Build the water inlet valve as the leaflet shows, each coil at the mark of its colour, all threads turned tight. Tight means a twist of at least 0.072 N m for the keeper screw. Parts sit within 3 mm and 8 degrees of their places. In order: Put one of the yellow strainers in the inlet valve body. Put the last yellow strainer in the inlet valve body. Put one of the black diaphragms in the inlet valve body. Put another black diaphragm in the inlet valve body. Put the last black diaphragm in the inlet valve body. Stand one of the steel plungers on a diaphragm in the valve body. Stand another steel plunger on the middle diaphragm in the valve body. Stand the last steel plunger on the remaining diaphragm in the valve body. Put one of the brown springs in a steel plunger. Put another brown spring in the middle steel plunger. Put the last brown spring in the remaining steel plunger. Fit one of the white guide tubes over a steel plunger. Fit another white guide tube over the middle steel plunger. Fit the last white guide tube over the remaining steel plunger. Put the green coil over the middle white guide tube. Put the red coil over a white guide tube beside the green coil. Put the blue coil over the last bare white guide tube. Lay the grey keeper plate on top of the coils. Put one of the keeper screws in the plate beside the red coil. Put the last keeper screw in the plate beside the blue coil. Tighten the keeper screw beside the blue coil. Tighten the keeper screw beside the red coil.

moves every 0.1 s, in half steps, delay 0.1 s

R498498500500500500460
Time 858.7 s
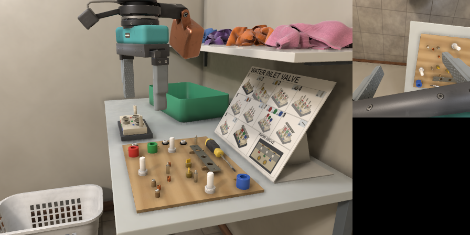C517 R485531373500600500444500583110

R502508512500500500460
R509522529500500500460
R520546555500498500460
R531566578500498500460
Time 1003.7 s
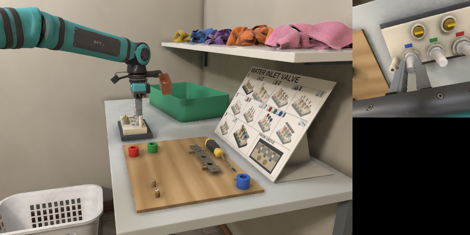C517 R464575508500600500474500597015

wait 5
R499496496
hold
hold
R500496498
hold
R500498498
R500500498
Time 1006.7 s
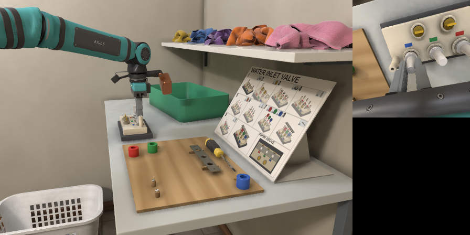C517 R465575508500600500474500597015

R500500498
hold
R499500496
R499500496
R499502496
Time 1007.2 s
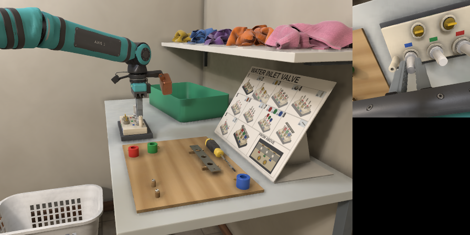C517 R465575508500600500474500597015

R498502498
hold
hold
R500498498
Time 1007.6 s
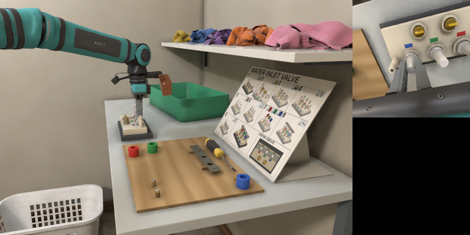C517 R464576508500600500474500597015

hold
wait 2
R499496496500500500510
R499496496500500500507
hold
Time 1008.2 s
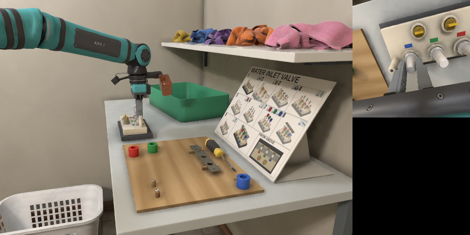C517 R465576508500600500474500597025

R500498498
R500492498
R500470498
R501450494
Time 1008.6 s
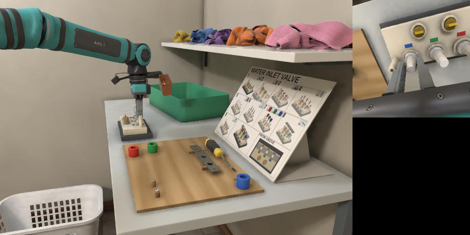C517 R465576508500600500474500597022

R506448479
R512464457500498500500
R525486424500496500500
R534504396500494500500
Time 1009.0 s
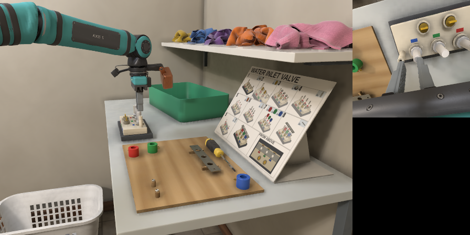C517 R466568504500600500473500596022

R540518377500494500500
R541526370500494500500
R542534372500494500500
R539536379500494500500
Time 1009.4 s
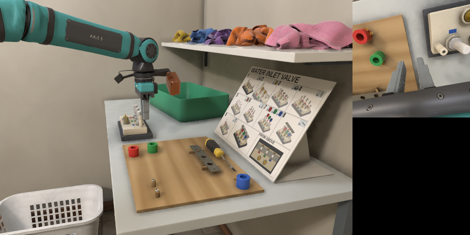C517 R474572482500600500470500595022

R532536397
R526534418500496498500
R515534446
R509530470
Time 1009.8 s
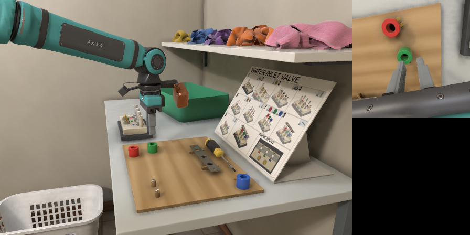C517 R480579465500600500467500594022

hold
hold
R498498498
R498498498
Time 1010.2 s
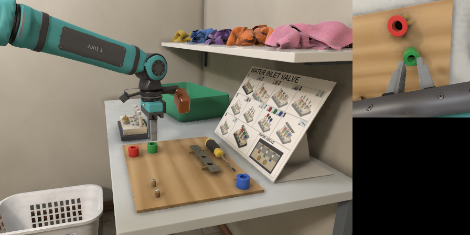C517 R481582463500600500467500594022

hold
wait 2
R498498500
hold
hold
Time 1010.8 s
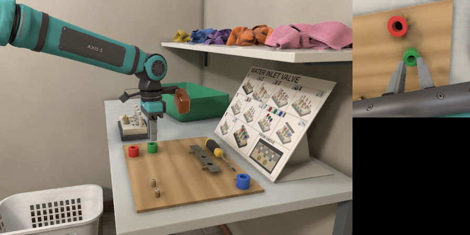C517 R481582463500600500467500594022

hold
R498498498500500500523
hold
hold
hold
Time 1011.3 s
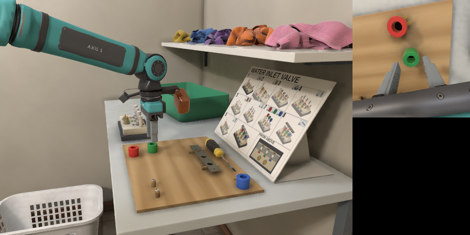C517 R480583463500600500467500594045

R500500498
R500514498
R498528498
R498534500
R498530500
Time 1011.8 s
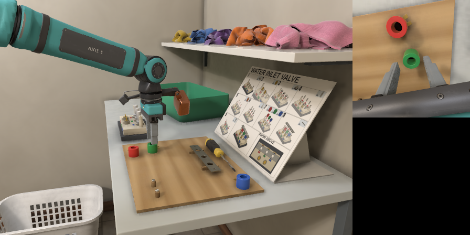C517 R480585463500600500467500594045

hold
R500506498
hold
R500498498
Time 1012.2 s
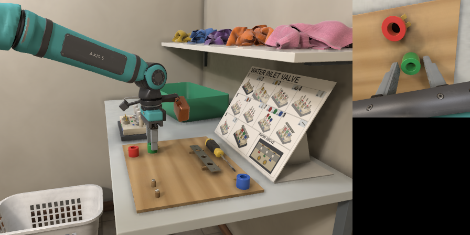C517 R480589463500600500467500594045

hold
R498498498500500500460
R498498498500500500460
R498498498500500500467
hold
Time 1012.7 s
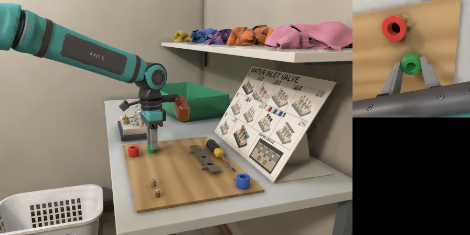C517 R480589463500600500467500594033

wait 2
R500492500
R498484502
R496456511
R490428524500502500500
R480410555500504500500
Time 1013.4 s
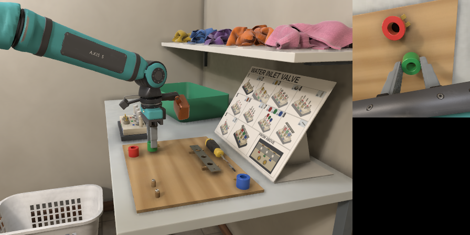C517 R480587464500600500467500594033

R471408587
R462420615500504500500
R458432626500504500500
R457446632502506500500
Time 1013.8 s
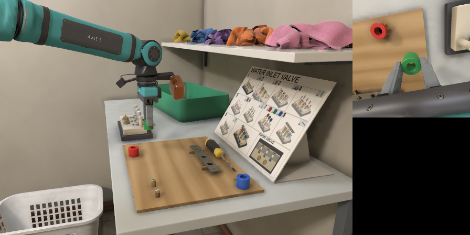C517 R476571477500600499469501595033

R456452634502506502500
R457460632
R458468628500504502500
R464484612
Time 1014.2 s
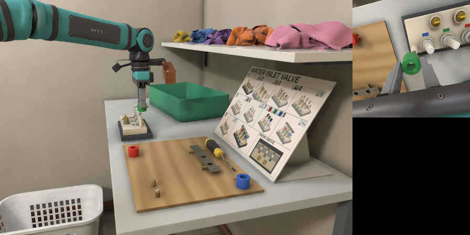C517 R467563501500600500472500596033

R468500591
R478516559502502500500
R489524528
R498520509
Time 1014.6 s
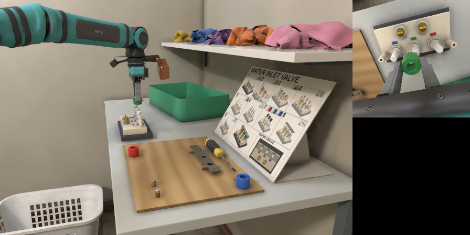C517 R461562519500600499473501596033

R500508500
hold
hold
hold
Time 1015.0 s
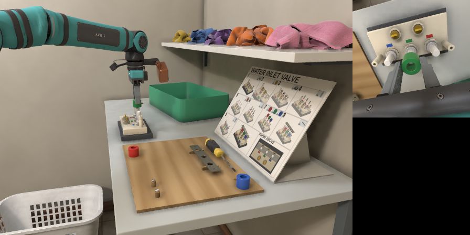C517 R461565521500600500474500597033

hold
hold
R499496496
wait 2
R499500496
R500504498
R500506498
R500504498
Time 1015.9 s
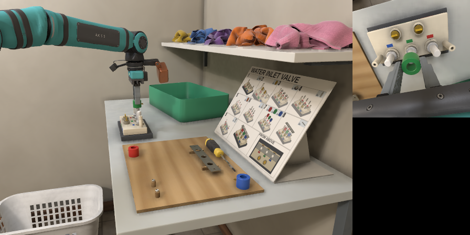C517 R461566520500600500474500597033

hold
R499500496
R500502498
R500506498
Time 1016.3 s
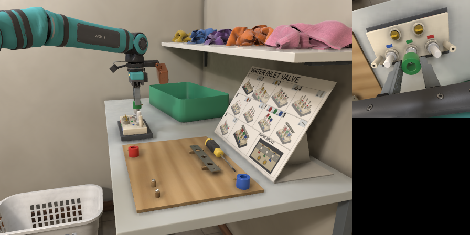C517 R461567520500600500474500597033

R500508498
R500508498
R500508498
R500508498
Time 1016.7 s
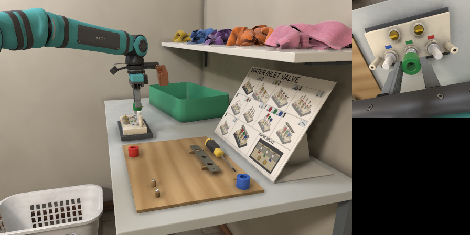C517 R461569520500600500474500597033

R499510496
R499510496
R500510498
R500508498
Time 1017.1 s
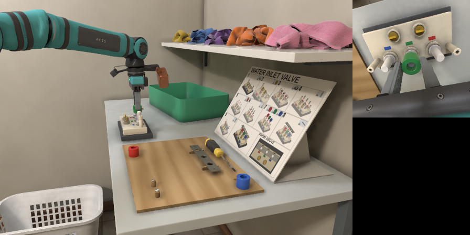C517 R461571520500600500474500597033

R500510498
R500508498
R500508498
R500508498
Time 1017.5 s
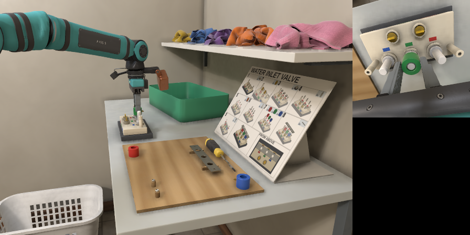C517 R461573520500600500474500597033

R498510498
R497510496
R499508496
hold
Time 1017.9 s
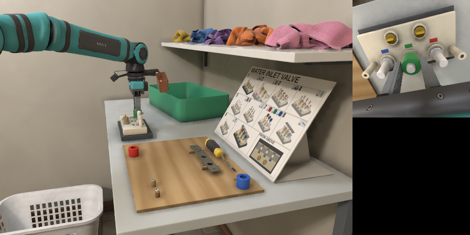C517 R461576520500600500474500597033

R500498498
hold
hold
R500498498500500500512
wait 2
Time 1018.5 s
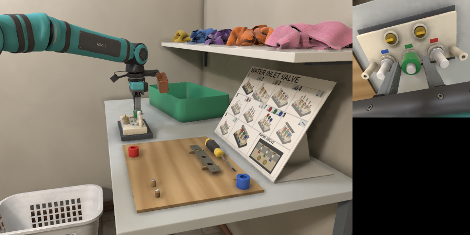C517 R461576520500600500474500597045

hold
R500490498
R500476498
R500458488500494500500
R501438471500484500500
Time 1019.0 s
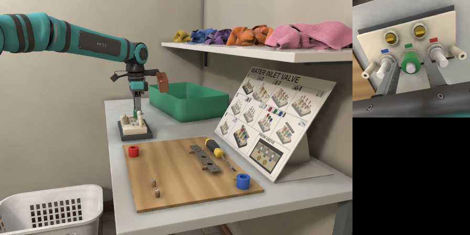C517 R461575521500600500474500597045

R503438440500470500500
R505454404500456500500
R507482373500442500500
R506506357500430500500
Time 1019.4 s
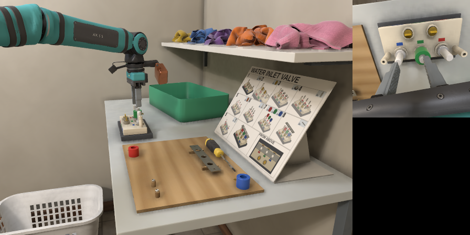C517 R462566512500600500459500591045

R507524352500424500500
R507534352500422500500
R508538354500424500500
R506542357500428500500
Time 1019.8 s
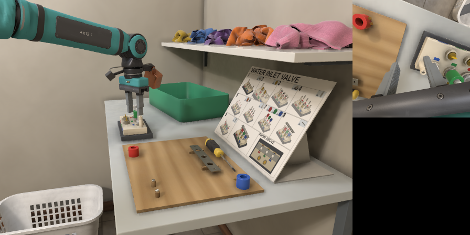C517 R464569486500600500423500564045

R506542369500440500500
R505542385498454500500
R505538416498470500500
R502536447
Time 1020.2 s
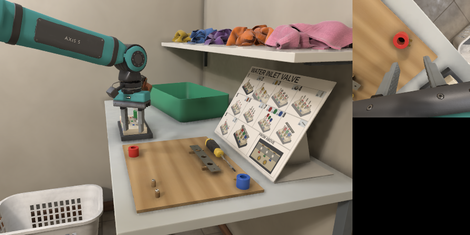C517 R465577462500600501404500529045

R499526474
R500514488
R499504496
hold
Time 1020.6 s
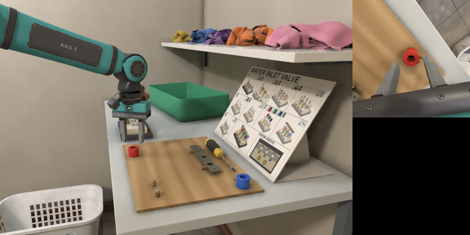C517 R466582455500600500403500523045

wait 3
R498498500
R496498501
hold
hold
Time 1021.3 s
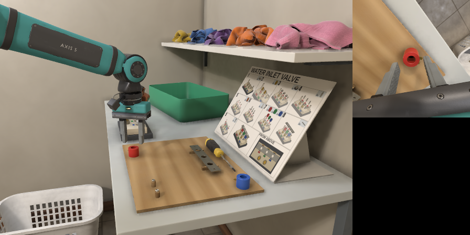C517 R466582455500600500403500523045

hold
R500514498
R500528498
R500536498500498500500
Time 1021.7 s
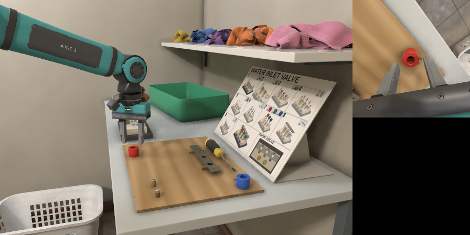C517 R466584455500600500403500523045

R500530500
R498518498
R498508498
hold
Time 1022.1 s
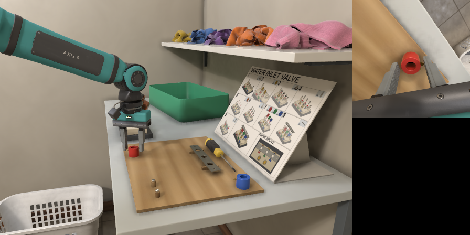C517 R466589455500600500402500522045

hold
R500496500500500500460
R500496498500500500460
R500498498500500500460
R498498498502500500490
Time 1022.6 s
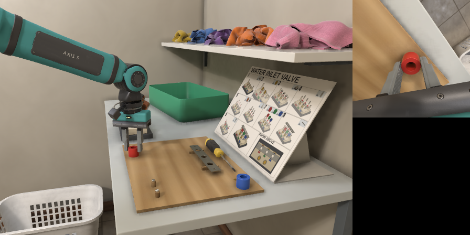C517 R466589455500600500402500522033

R498498498502500500490
R498498498500500500490
hold
hold
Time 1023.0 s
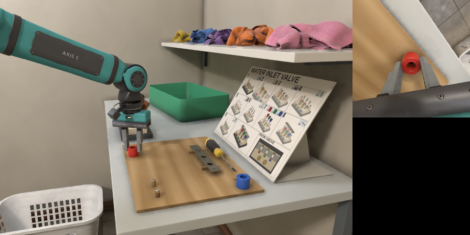C517 R466589455500600500402500522033

hold
hold
R500494500
R500484500500504498500
R498456509500516498500
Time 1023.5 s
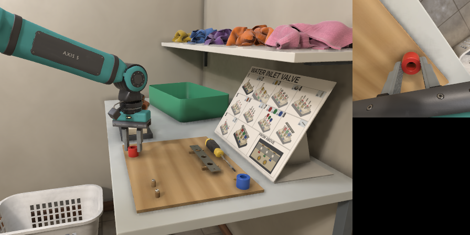C517 R466589455500600500402500522033

R495426519500530500500
R494408546502550500500
R495408570502566500500
R492426591500574500500
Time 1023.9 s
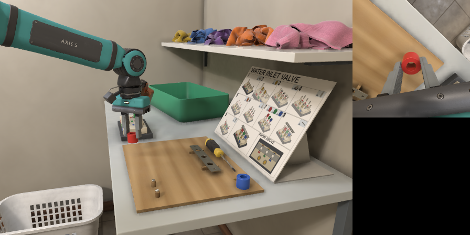C517 R465577460500600500410500543033

R490444598500576500500
R490460598500578500500
R491468595502578500500
R491476595502578500500
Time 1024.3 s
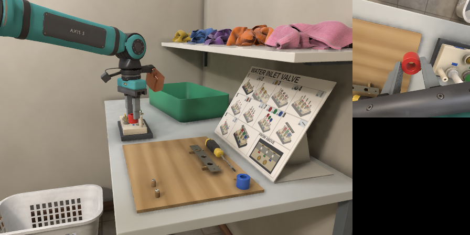C517 R463567478500600500440501580033

R491480595502578500500
R491484595500578500500
R489486596500578500500
R490488599500578500500
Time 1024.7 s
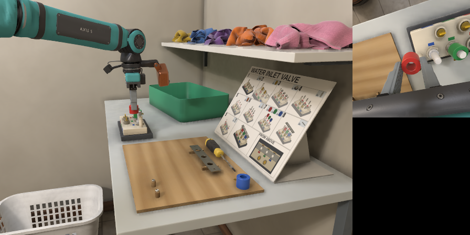C517 R462564496500600500485500599033

R491488605500578500500
R490488614502576500500
R489492618502572500500
R488496610502560500500
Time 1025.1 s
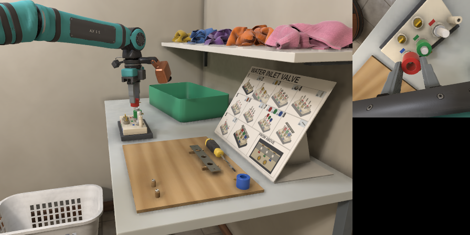C517 R460562515501600500533500594033

R491502595500546500500
R494510566500528502500
R497516539
R499510516
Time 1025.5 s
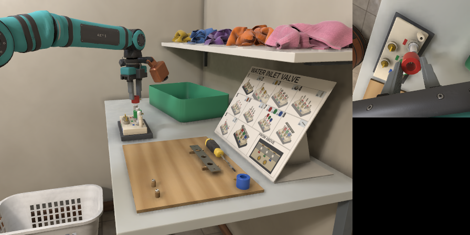C517 R458564532500600499557501582033

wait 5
R499496496
hold
hold
R499500496
R499504496
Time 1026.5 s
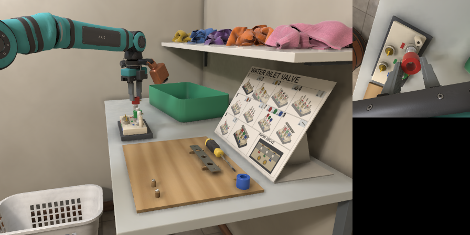C517 R458565533500600500557500582033

R499506496
R500504498
R500502498
hold
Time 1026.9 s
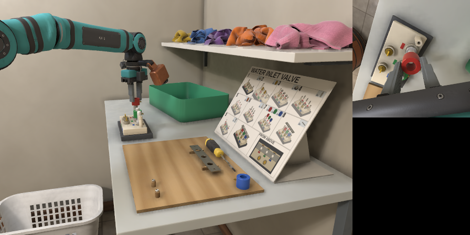C517 R458566533500600500557500582033

R499502496
R499504496
R499508496
R500508498
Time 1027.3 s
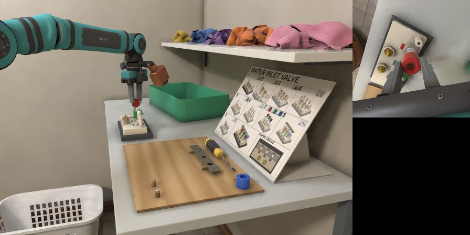C517 R458567533500600500557500582033

R500510498
R500510498
R500510498
R499508496
